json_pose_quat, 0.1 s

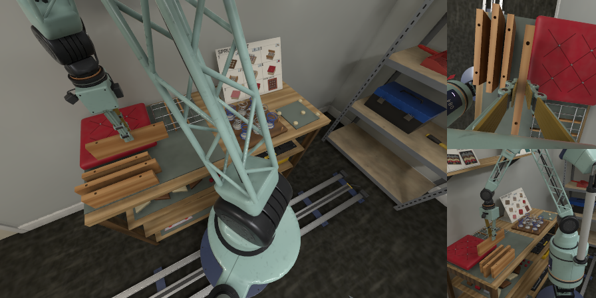R 590 -25 170, 1 2 -100, 85 -53 0, 21. Base. Head -58 54. Camera 19 148 687, 31 -50 -81, -85 -53 0
{"arm": {"position": [0.590, -0.025, 0.170], "rotation": [0.007, -0.874, -0.485, -0.009], "gripper": 0.021}, "base": [0.000, 0.000, 0.000], "head": [-1.012, 0.944]}

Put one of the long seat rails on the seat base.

{"arm": {"position": [0.570, -0.077, 0.175], "rotation": [0.001, -0.872, -0.490, -0.002], "gripper": 0.010}}
